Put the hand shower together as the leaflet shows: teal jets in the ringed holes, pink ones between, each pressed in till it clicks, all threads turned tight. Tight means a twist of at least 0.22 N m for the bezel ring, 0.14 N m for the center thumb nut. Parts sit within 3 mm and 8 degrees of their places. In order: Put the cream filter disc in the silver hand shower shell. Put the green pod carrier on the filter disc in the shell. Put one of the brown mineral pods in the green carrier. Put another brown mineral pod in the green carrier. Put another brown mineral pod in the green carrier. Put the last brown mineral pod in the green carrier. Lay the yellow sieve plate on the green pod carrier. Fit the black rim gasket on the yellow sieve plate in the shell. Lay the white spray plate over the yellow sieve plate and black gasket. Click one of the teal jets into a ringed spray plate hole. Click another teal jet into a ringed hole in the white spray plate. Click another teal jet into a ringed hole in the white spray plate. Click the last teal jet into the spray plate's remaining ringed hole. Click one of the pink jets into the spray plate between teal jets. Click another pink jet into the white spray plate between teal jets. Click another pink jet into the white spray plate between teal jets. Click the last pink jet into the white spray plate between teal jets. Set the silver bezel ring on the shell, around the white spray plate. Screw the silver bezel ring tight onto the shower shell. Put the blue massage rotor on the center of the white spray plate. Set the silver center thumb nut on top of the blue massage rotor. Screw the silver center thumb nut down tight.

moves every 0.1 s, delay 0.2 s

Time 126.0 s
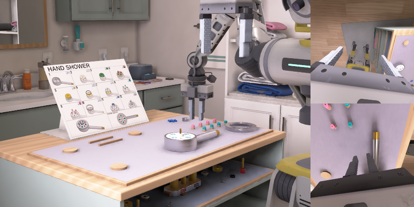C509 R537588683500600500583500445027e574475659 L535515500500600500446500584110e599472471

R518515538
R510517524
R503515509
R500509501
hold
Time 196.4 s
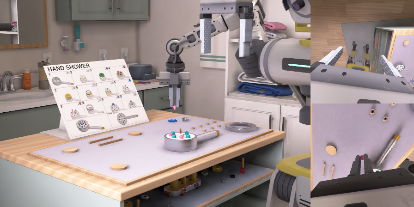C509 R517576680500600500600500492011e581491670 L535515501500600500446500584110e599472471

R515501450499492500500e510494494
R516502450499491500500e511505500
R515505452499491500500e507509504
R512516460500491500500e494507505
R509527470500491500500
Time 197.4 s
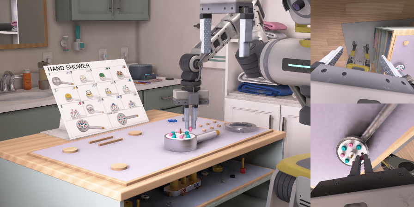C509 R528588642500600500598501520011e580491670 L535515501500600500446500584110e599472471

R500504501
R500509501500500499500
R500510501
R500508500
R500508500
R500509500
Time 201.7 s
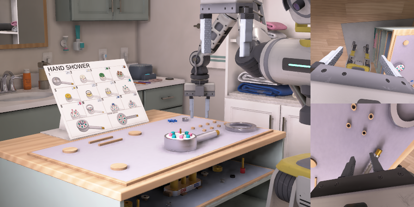C509 R541588689500600500600500490043e575476660 L535515501500600500446500584110e599472471

R548502522500505500505e505502501
R548503522500505500500e510507505
R547506521500506500506e514510508
R544511519500509500500e516514510
R538516516500510499500
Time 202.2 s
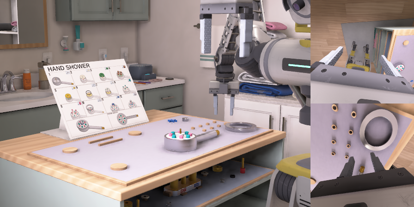C509 R567588703500600500598500478048e576476660 L535515500500600500445500584110e599472471

R523517510500507499500
R508515504500504499500
R501509500
hold
R500500500
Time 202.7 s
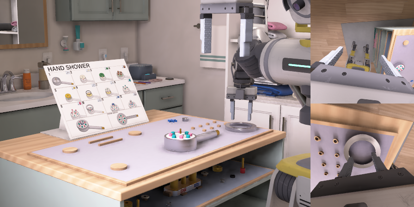C509 R582595710500600500594500465054e583484665 L535515501500600500446500584110e599472471

hold
R499501500
R500505499
R500510499
R500511500
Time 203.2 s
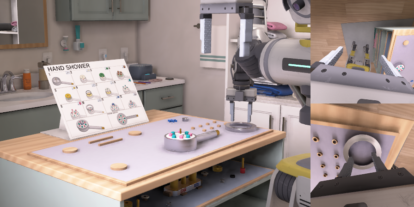C509 R582596710500600500594500465054e582484666 L535515501500600500446500584110e599472471

R500509501501500501500
R500505500
R500502500500500500519
hold
R501500501
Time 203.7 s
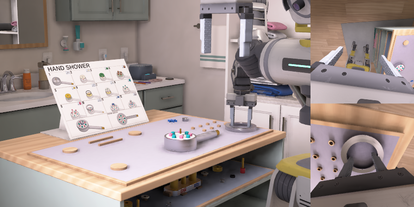C509 R582601710500600500594501465060e583487667 L535515501500600500446500584110e599472471

hold
hold
R500500501
hold
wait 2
R500493500500498500500
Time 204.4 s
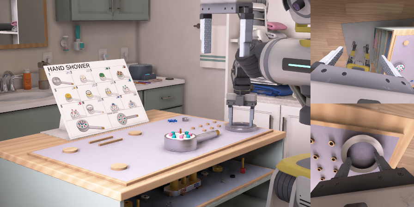C509 R582601710500600500594500465068e583488667 L535515501500600500446500584110e599472471

R498484499500495500500
R490472497500490500500
R479465495500486500500e485474484
R467467492500484500500e476475484
R456475489500484500500e474480486
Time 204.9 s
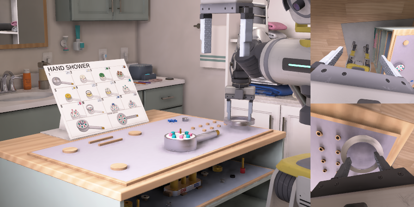C509 R580592709500600500597500475068e583483664 L535515501500600500446500584110e599472471

R451484487500486500500
R449490486500488500500
R448495487500489500500
R448498486499489500500
R449499482499488501500
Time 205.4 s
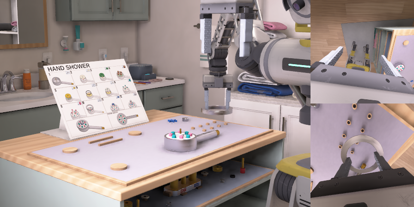C509 R555582703500600501600500501068e570473657 L535515501500600500446500584110e599472471

R451500478500487501500e475497492
R455500472500486500500e476496490
R459500466500485500500e486496491
R466500460500485501500e493493490
R473499455500485501500e496492489
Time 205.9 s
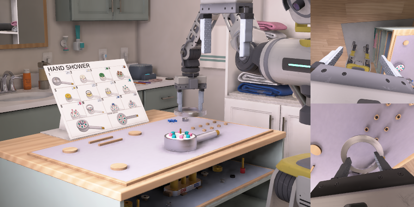C509 R529582690501600500597499525068e556471653 L535515501500600500446500584110e599472471

R481499450500485500500e497490487
R488499448499486500500e502491489
R495499448499487500500e516496501
R499500450499488501500e524502511
R501502453500489501500e514503508
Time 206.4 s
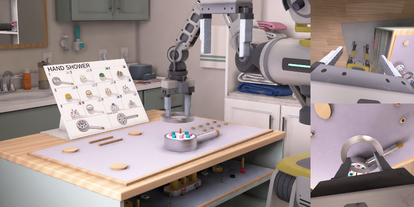C509 R518582665500600500586499551068e553467647 L535515500500600500446500584110e599472471

R502504455500490500500e499500499
R502508466500492500500e491502499
R502511481499493500500e491506505
R501509493499496500500e495506507
hold
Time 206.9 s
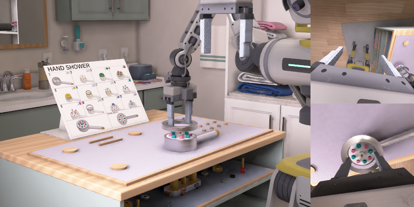C509 R519584643500600501575500566068e557467649 L535515500500600500446500584110e599472471

R500500499
hold
hold
R501504500
R501507500
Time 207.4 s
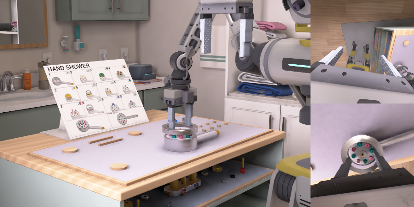C509 R519586641500600500574500568068e555469650 L535515501500600500446500584110e599472471

R501509500
R501509500
R501507500
R500505500
R500503500
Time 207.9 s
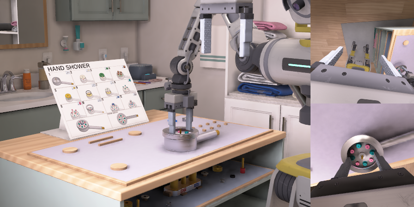C509 R520590641500600500574500568068e551470650 L535515501500600500446500584110e599472471

R500501500
hold
hold
R500500500500500500490
R500500500500500500490
hold
